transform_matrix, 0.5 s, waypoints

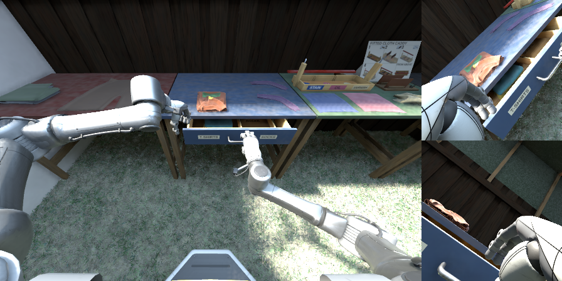R 644 -169 775, 77 0 -64, 64 0 77, 39, tips 14 23 134, 25 78 135, 7 79 135, -11 80 132. L 605 123 917, 3 -1 -100, -94 34 -3, 59, tips 12 -13 134, 25 -88 135, 7 -89 135, -11 -89 132. Base. Head 0 45. Camera 136 0 1303, 70 0 -71, 0 -100 0
right matrix: 0.001 0.639 0.769 0.644 1.000 -0.003 0.002 -0.169 0.004 0.769 -0.639 0.775; gripper: 0.039; thumb: 0.014 0.023 0.134; index: 0.025 0.078 0.135; middle: 0.007 0.079 0.135; ring: -0.011 0.080 0.132
left matrix: -0.342 -0.939 0.029 0.605 -0.940 0.341 -0.013 0.123 0.002 -0.032 -0.999 0.917; gripper: 0.059; thumb: 0.012 -0.013 0.134; index: 0.025 -0.088 0.135; middle: 0.007 -0.089 0.135; ring: -0.011 -0.089 0.132
base: 0.000 0.000 0.000
head: 0.002 0.786

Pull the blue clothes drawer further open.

right matrix: 0.001 0.640 0.769 0.679 1.000 -0.004 0.002 -0.167 0.004 0.769 -0.640 0.740; gripper: 0.031; thumb: 0.014 0.026 0.134; index: 0.025 0.073 0.135; middle: 0.007 0.074 0.135; ring: -0.011 0.075 0.132
left matrix: -0.342 -0.939 0.030 0.605 -0.940 0.341 -0.013 0.123 0.002 -0.032 -0.999 0.917
head: -0.001 0.784
